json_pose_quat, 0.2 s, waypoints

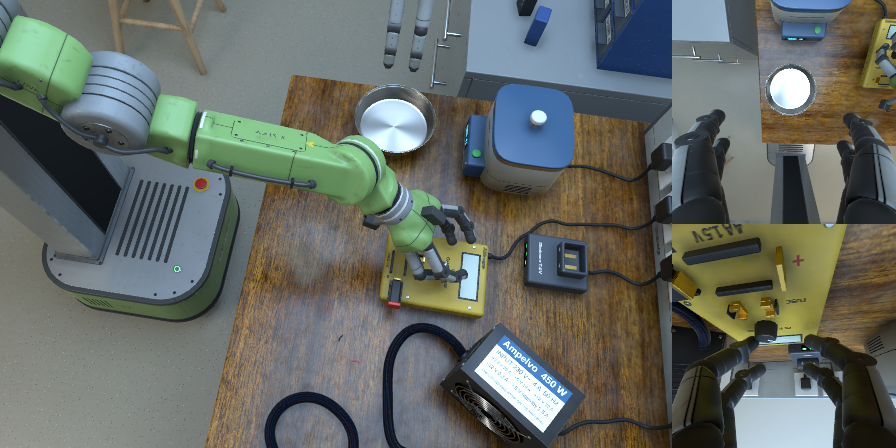R 762 -202 67, 71 -11 -69, 16 99 0, 50, tips 18 -35 147, 18 31 147, -18 31 147, -18 -31 147. L 631 79 260, 0 0 -100, 0 -100 0, 126, tips 18 74 147, 18 -74 147, -18 -74 147, -18 74 147. Camera 609 -541 894, -5 40 -92, 99 15 2
{"right": {"position": [0.762, -0.202, 0.067], "rotation": [0.391, 0.071, 0.917, -0.032], "gripper": 0.050, "thumb": [0.018, -0.035, 0.147], "index": [0.018, 0.031, 0.147], "middle": [-0.018, 0.031, 0.147], "ring": [-0.018, -0.031, 0.147]}, "left": {"position": [0.631, 0.079, 0.260], "rotation": [0.001, -1.000, 0.000, 0.001], "gripper": 0.126, "thumb": [0.018, 0.074, 0.147], "index": [0.018, -0.074, 0.147], "middle": [-0.018, -0.074, 0.147], "ring": [-0.018, 0.074, 0.147]}}

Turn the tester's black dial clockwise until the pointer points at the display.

{"right": {"position": [0.756, -0.201, 0.063], "rotation": [0.386, 0.071, 0.919, -0.032], "gripper": 0.035, "thumb": [0.019, -0.029, 0.147]}, "left": {"position": [0.630, 0.080, 0.260], "rotation": [0.000, -1.000, 0.000, 0.000]}}
